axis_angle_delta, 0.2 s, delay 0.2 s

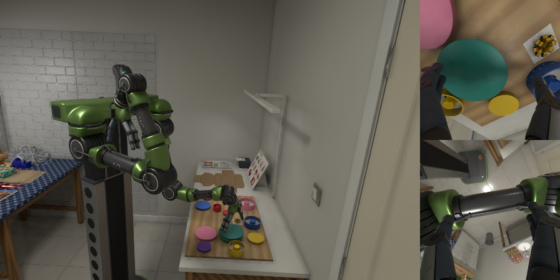R 271 -206 1459, 0 0 -100, 100 0 0, 126, tips 0 -75 146, 12 74 147, -12 74 147. L 517 363 874, 1 1 -100, 25 97 1, 126, tips 0 85 140, 12 -84 141, -12 -84 141. Base. Camera 1042 -834 1742, -49 83 -27, 85 52 4

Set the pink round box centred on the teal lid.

right position: 0.0 0.1 0.0
left position: -2.2 13.1 1.6; rotation: -0.19 0.98 0.01 0.1; thumb: 0.0 0.0 0.0; index: 0.0 0.0 0.0; middle: 0.0 0.0 0.0
base: 0.0 0.0 0.0
